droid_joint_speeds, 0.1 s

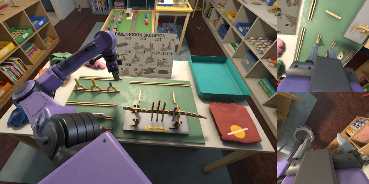R joints 153 6 -53 80 47 -95 -27, 416 -569 379, 0 0 -100, 0 -100 0, 94. L joints 136 112 57 115 -57 -124 15, 369 521 188, 11 0 -99, -56 -83 -7, 35. Torso joints 723. Base. Head 47 50. Camera 102 56 674, 43 47 -77, 74 -68 0

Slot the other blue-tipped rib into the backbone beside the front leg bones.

[0.00, 0.00, 0.00, 0.00, 0.00, 0.00, 0.00, 0.00, 0.11, 0.09, -0.38, -0.46, -0.36, 0.22, -1.12, 0.63, 0.000, 0.000, 0.000, 0.00, 0.00, 0.00]
